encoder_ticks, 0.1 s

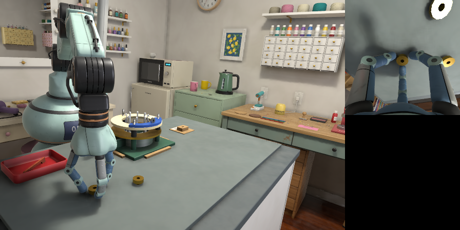R joints 24 60 52 3 63 -68, 612 -275 29, 1 0 -100, 74 68 1, 34, tips 0 -25 147, 22 13 147, -21 12 147. Torso joints 310. Base. Camera 1036 -553 334, -59 76 -25, 78 63 7
2320,2731,2641,2077,2761,1280,34,0,-25,147,22,13,147,-21,12,147,310,0,0,2048

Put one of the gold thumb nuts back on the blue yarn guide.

2320,2731,2641,2077,2761,1280,23,0,-17,147,15,9,147,-15,8,147,310,0,0,2048
